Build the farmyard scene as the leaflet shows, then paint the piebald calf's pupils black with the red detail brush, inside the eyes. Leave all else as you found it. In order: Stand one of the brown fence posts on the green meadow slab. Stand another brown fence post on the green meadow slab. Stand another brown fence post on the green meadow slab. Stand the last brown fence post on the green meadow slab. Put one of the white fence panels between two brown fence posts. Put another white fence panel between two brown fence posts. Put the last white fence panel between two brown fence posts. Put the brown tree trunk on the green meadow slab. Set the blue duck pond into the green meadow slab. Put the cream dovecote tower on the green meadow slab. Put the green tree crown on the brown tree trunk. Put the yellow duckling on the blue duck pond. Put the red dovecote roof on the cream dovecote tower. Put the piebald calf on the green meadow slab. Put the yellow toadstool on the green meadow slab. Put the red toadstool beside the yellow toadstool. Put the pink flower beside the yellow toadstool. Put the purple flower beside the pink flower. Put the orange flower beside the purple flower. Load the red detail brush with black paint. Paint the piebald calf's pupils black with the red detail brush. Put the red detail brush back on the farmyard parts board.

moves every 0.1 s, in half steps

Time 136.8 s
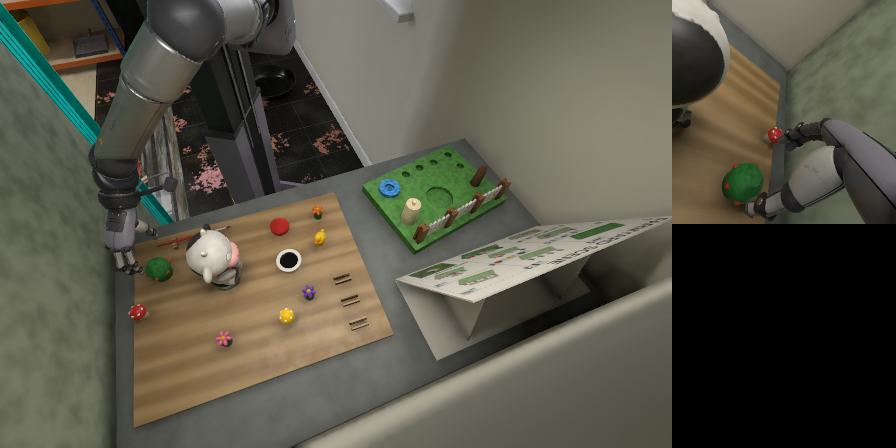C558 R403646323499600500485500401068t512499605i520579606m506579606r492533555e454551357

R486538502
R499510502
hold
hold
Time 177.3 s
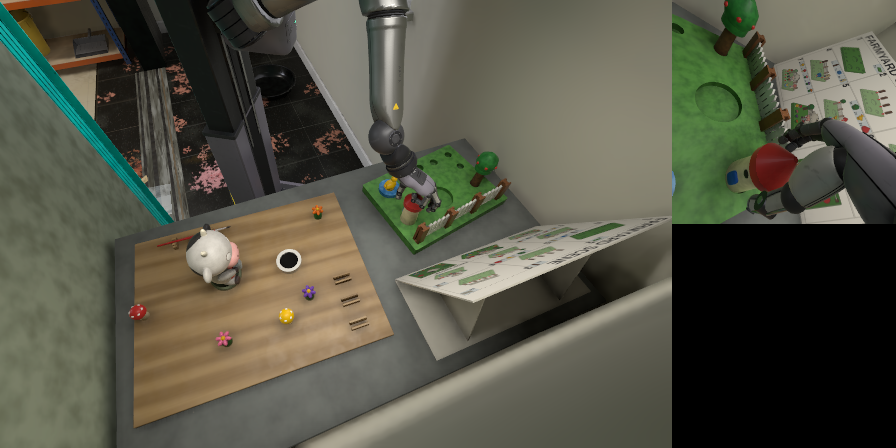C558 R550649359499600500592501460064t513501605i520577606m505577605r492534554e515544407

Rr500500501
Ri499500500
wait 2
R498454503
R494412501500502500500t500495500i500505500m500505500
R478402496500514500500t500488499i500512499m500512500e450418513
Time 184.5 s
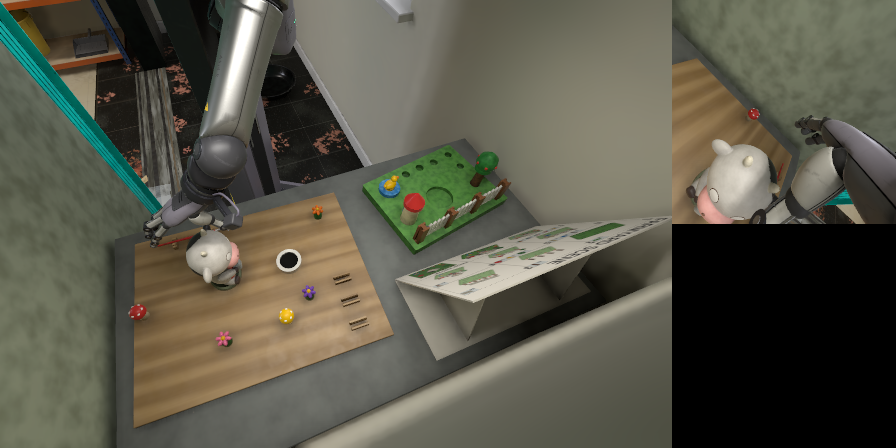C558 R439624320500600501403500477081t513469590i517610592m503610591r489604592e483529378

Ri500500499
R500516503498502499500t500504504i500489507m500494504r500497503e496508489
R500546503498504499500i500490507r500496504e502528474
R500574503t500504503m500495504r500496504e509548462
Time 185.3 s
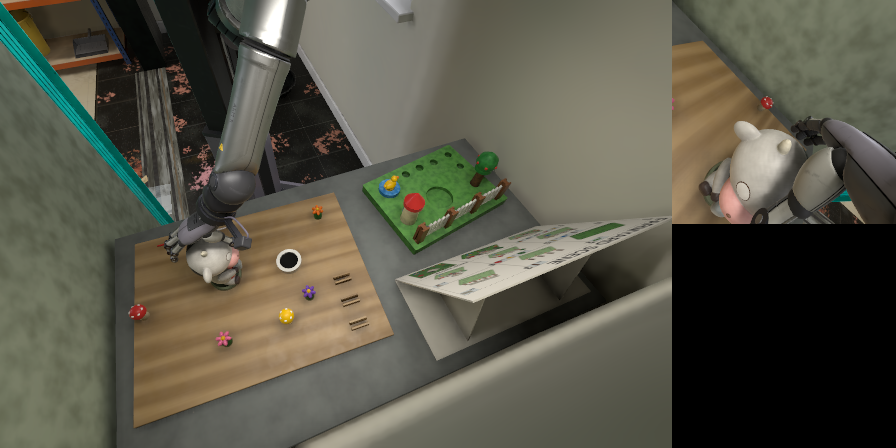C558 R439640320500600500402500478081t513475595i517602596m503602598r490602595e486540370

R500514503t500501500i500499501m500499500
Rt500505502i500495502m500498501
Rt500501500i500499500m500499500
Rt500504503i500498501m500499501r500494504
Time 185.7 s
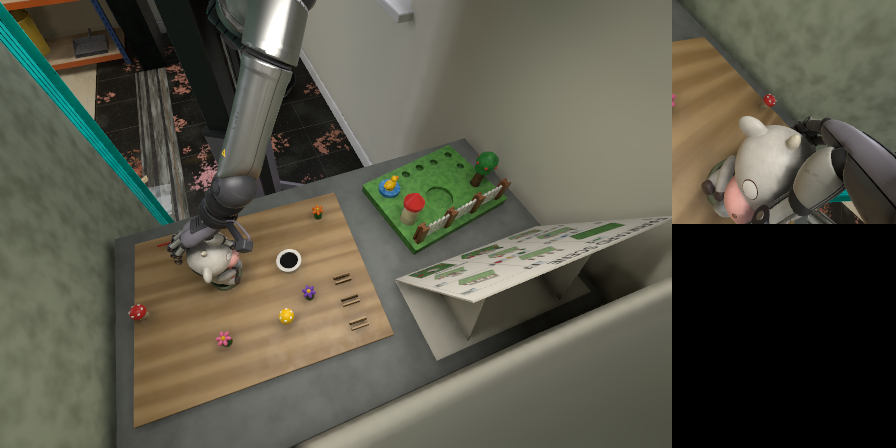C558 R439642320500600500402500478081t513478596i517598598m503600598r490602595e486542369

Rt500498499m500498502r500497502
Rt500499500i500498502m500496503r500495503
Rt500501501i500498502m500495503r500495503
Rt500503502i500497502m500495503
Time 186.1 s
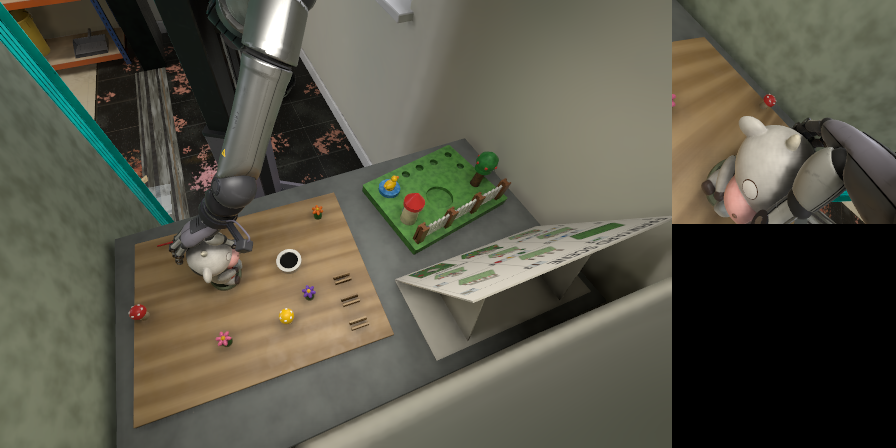C558 R439642320500600500402500478081t513479597i517598599m503597601r490596599e486541369

Rt500504503i500495503m500495503r500496503
Rt500504502i500495503m500495503r500496502
Rt500504502i500496503m500495502r500495502
Rt500504502i500495503m500495501r500494501
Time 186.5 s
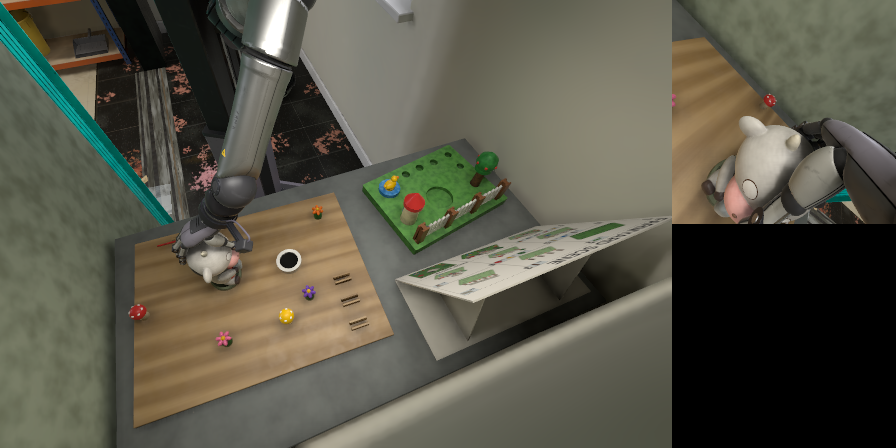C558 R439642320501600500402500478081t513484600i517592603m503590605r490591602e486541369

Rt500504502i500494502m500495500
Rt500505502i500498500m500494500r500495500
Rt500505502m500494500r500495500
Rt500499500m500494500r500495500
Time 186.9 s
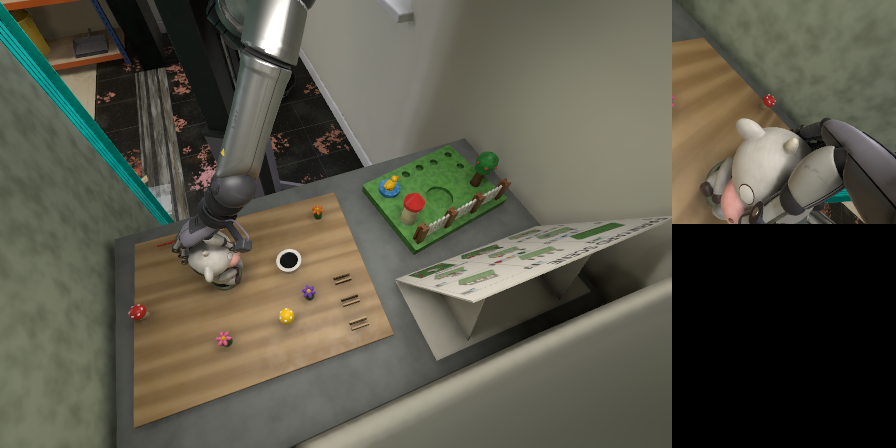C558 R438642320500600500402500478081t513488602i517589604m504583605r490584602e486541370

Rt500499500m500494501r500495500
Rt500508502i500496501m500498500r500498500
Rt500519504i500491502m500497500
Rt500526504i500488503m500495500
Rm500493500r500499500
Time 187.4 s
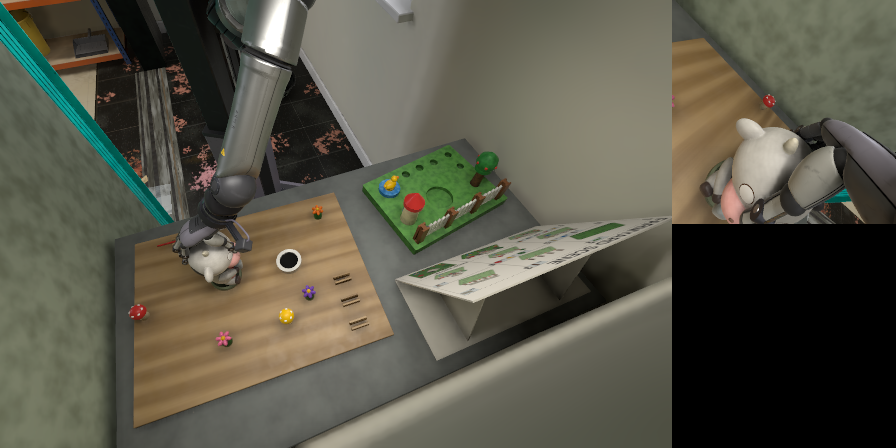C558 R439642320500600500402500478081t513491603i517588604m504582605r490581602e486541370

R502498501t500520503i500488503r500495501
R502496501
R502490501
R500482503
R500470503
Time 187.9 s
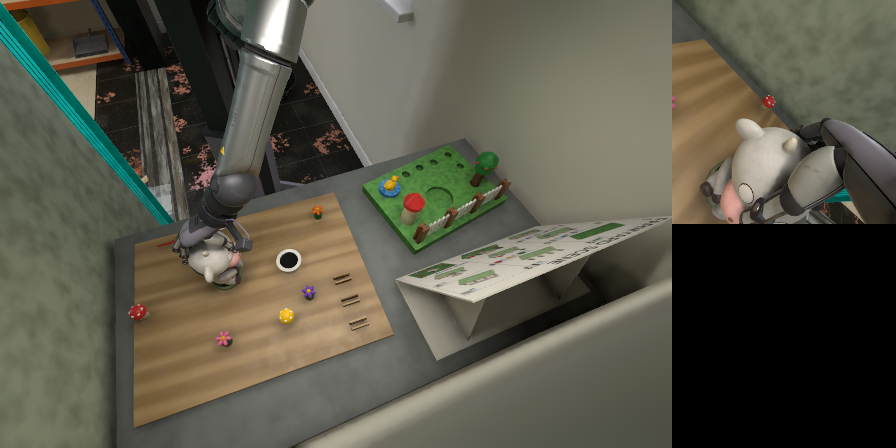C558 R439640320500600500402500478081t513490603i518588605m504582605r489580603e486540370

R499458504
R500456503
hold
R500484503
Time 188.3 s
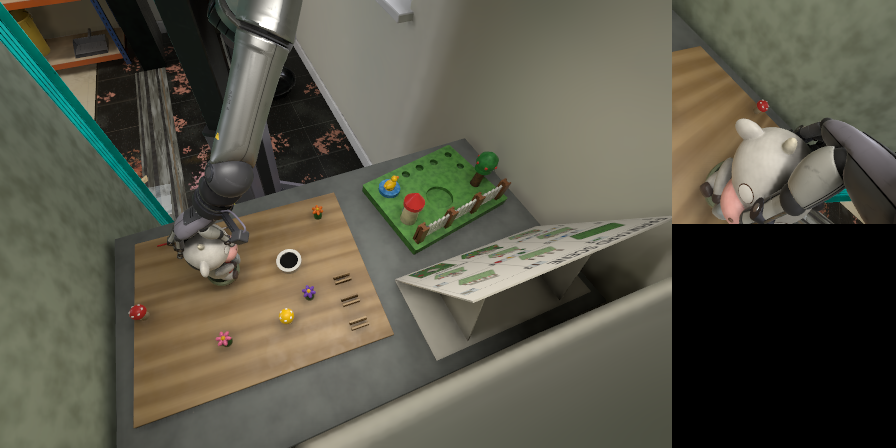C558 R439635320501600500402501478081t513490603i518588605m504582605r489580603e485536373

hold
hold
hold
R522462511500492500500
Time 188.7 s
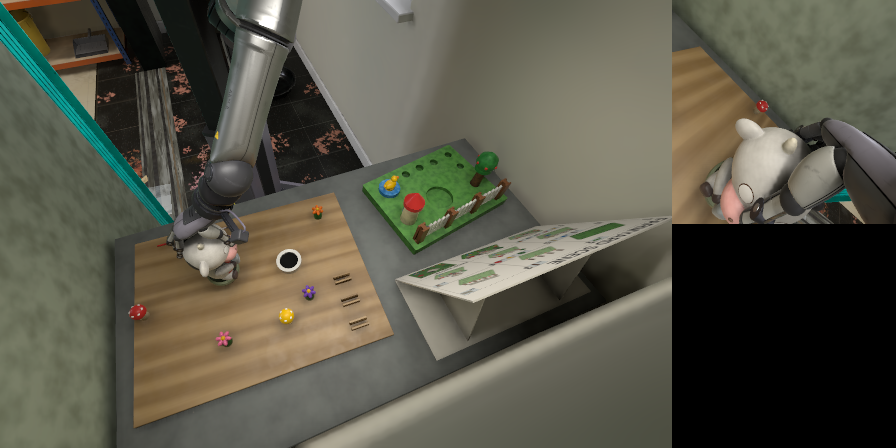C558 R439635320500600500402500478081t513490603i518587605m504582605r489580603e485536373

R545430521500482500500
R572412534500472500500
R591416542500464500500e518434596
R600424547500458500500t498521503i499489503r501497500e514440602
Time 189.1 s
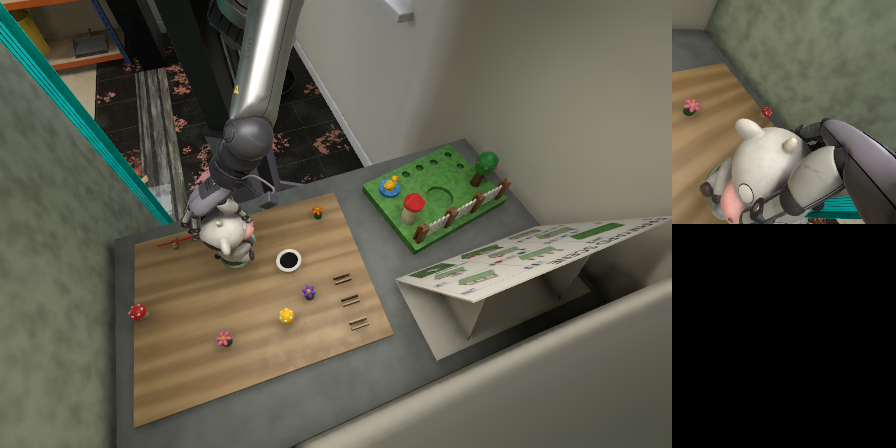C558 R452621326500600500408500461081t513490603i518587605m504582605r489580603e489526386

R603426546500458500500e505446604
R603428546500456500500e497450602
R605428546501458498500e486456599
R609434548501456498500e482464591
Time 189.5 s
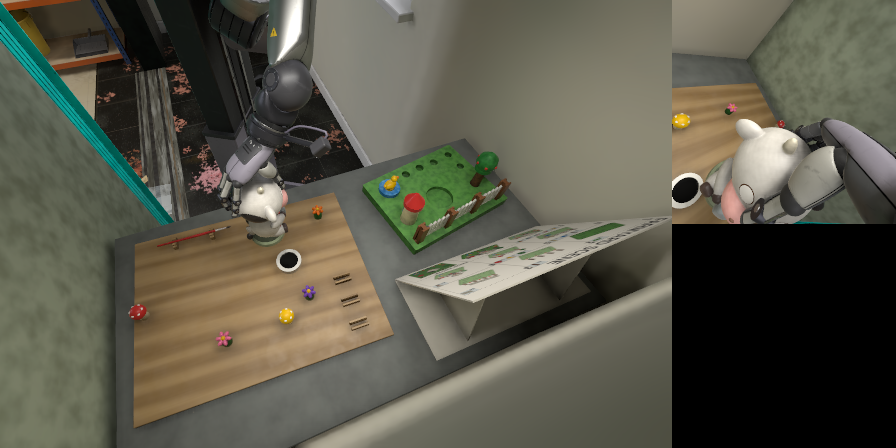C558 R470609333500600500421500439081t512490603i517587605m504582605r490580602e489517404

R612444551501456498500e481472583
R615458553500456500500e485480574
R618470553500456500500e489490562
R622482553501458498500e496496549
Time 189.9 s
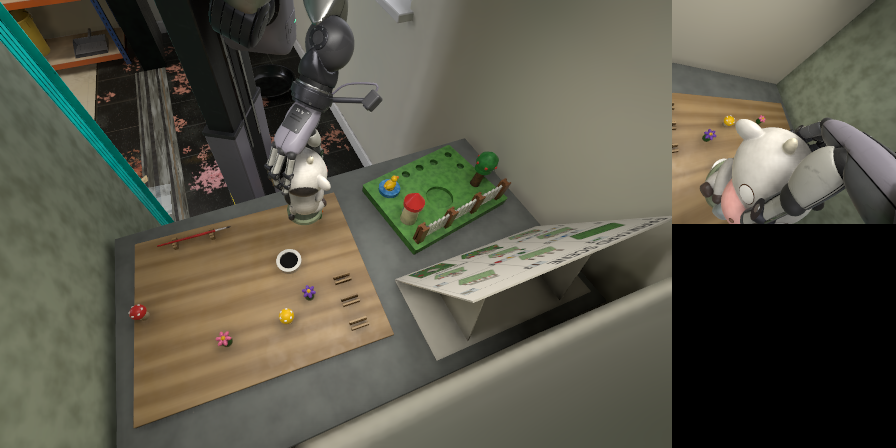C558 R490602342500600500440500420081t512490603i517587605m504582605r490580602e487513418

R622490553501458498500e500500540
R624494555501458498500e505502531
R624496555501458498500e508506526
R624496555501458498500e510508520
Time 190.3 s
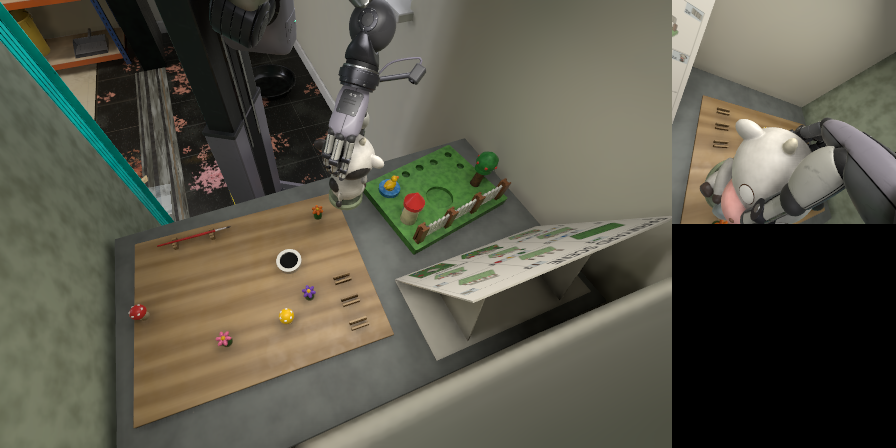C558 R509602349500600500459500409081t512490603i517587605m504582605r490580602e489514425

R624496555501456498500e511508516
R624496555501456498500e513510510
R623496556501458498500t500520503e516510505
R623496556501458498500e520512500
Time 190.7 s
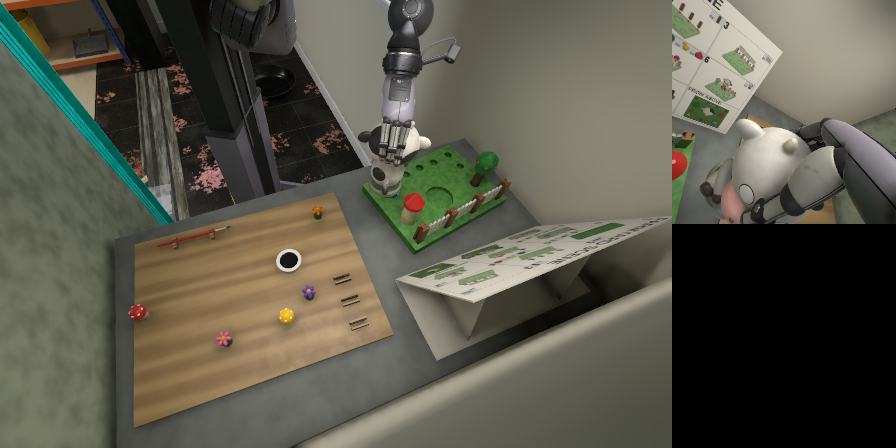C558 R534602359500600501487501401081t512490603i517587605m504582605r490580602e491516428

R621498555501458498500e524514495
R619508554501456498500e529520491
R616520551500456497500e536526489
R609540548500454497500
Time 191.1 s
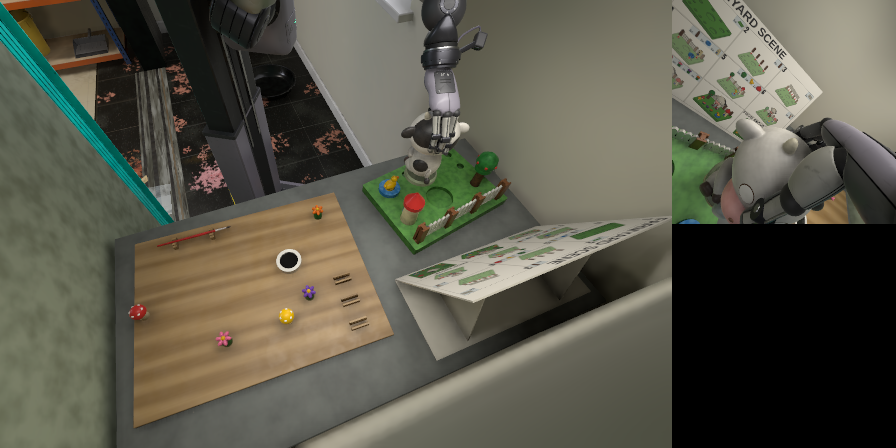C558 R555604368500600501513501401081t513490603i517587605m504582605r490580602e497519427

R598558545500454497500
R585580540501456498500
R575594536501458498500
R565604530501462498500
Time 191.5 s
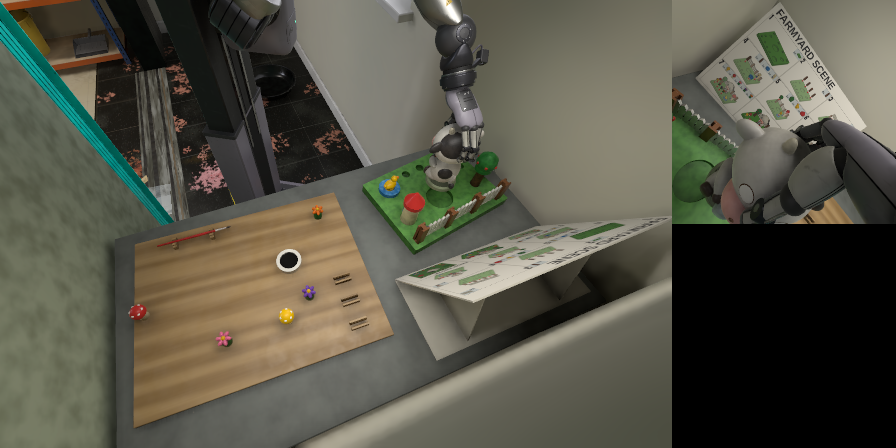C558 R569617374500600501536501407081t513490603i517587605m504582605r490580602e506528425

R554604525501466498500
R532574517500478497500
hold
R500506503498496499500
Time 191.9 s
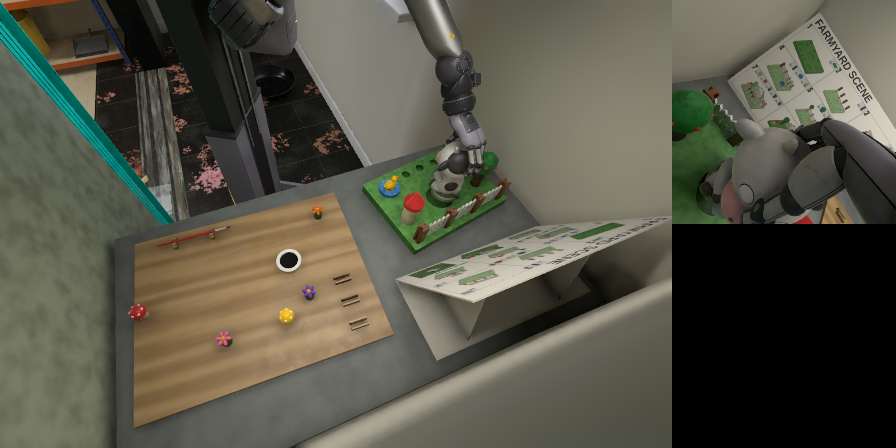C558 R576631377501600501550501413081t513490603i517587605m504582605r490580602e514538424

hold
R496496502500500500500
hold
Ri500491502
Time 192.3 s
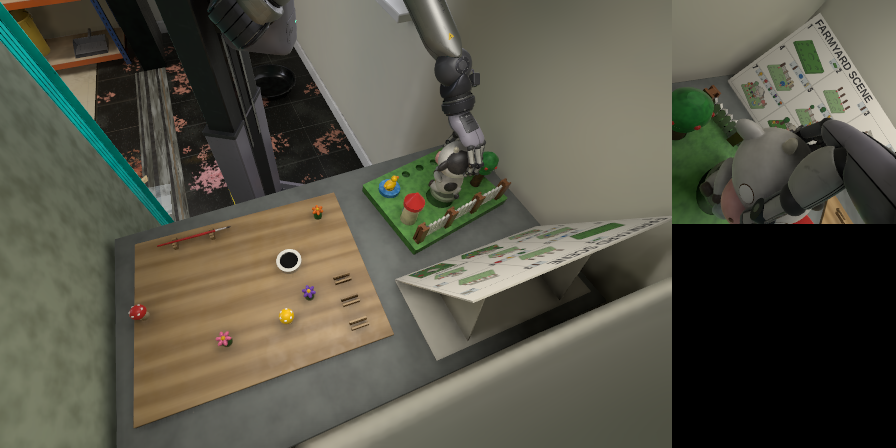C558 R576631377501600501551501414081t513490603i517587605m504582605r490580602e514538424

hold
R496494502
hold
R496494502
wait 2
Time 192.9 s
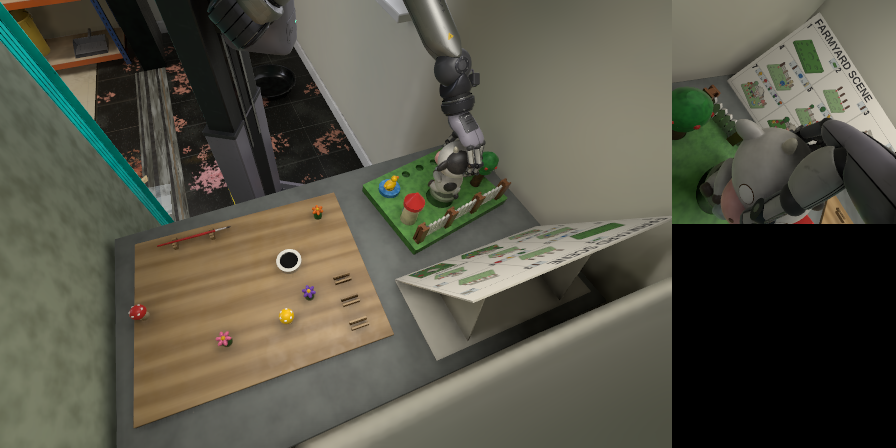C558 R576631377501600501550501414081t513490603i518588605m504582605r490580602e514538424

Re497496490
Re495492479
Re493490470
Re493488462
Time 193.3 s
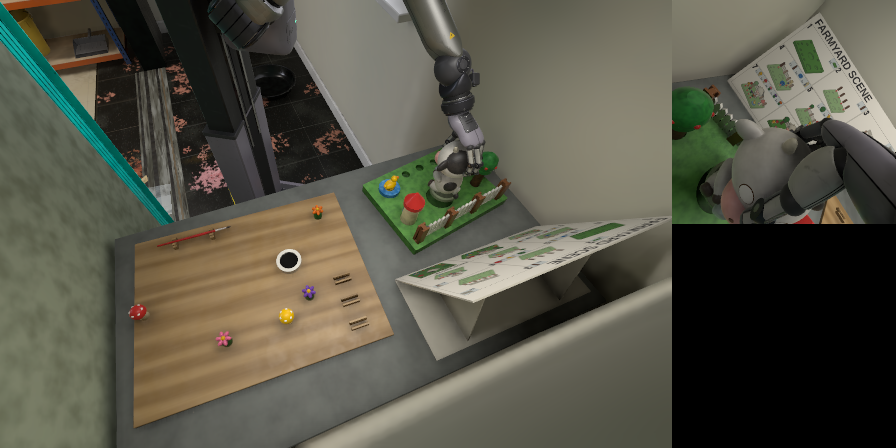C558 R576631377501600501550501414081t513490603i518588605m504582605r490580602e513537422

Re491488456
Re489490452
R495502506497500498500e495498474
R490518513488502493500e512514531
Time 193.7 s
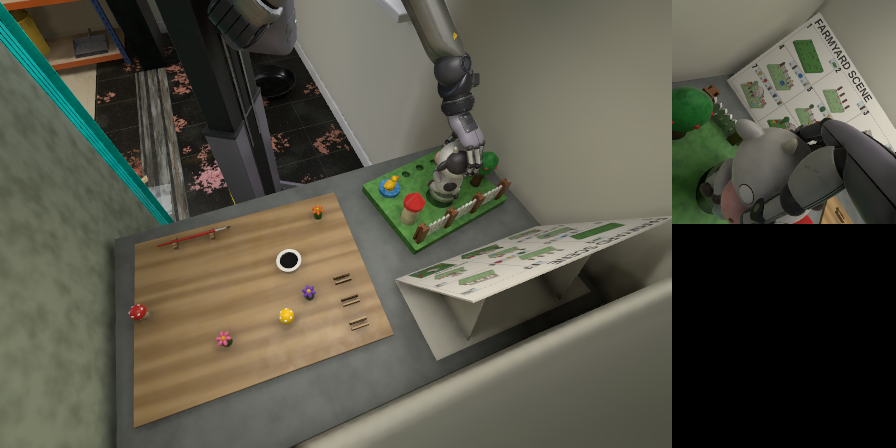C558 R576632377501600501550500414081t513490603i518588605m504582605r490580602e512535415

R487528518484502491500e522526571
R490526517488502493500
R492518514
R493510510
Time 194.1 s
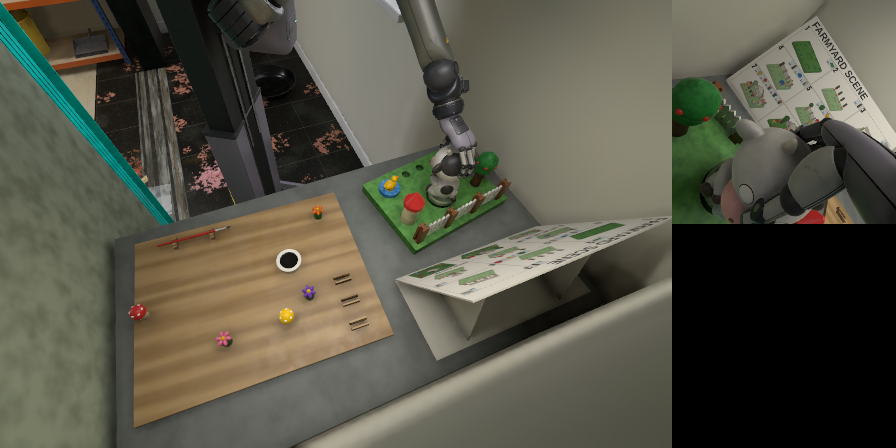C558 R575636379505600494549492413081t513490603i518588605m504582605r490580602e515539425

R495506504503500502500
R498504499506500505500
R503506492511500506500
R507512488512500507500
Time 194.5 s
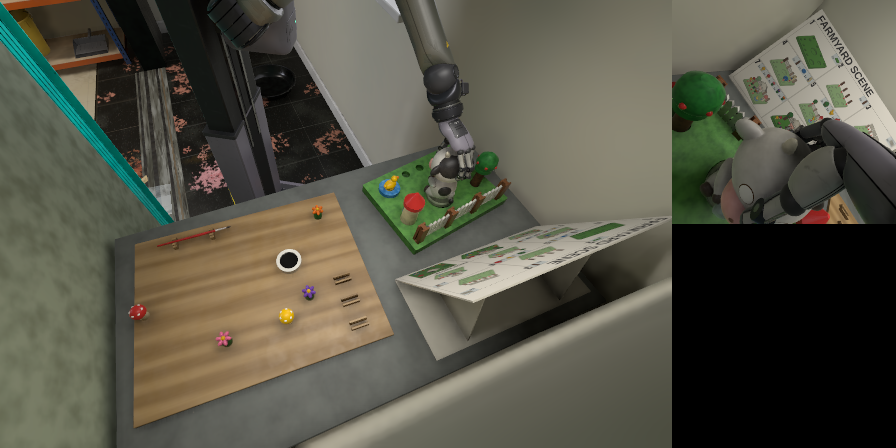C558 R574638379503600497549496413081t513490603i518588605m504582605r490580602e515540421

R507512488511500506500
R503506492
hold
hold
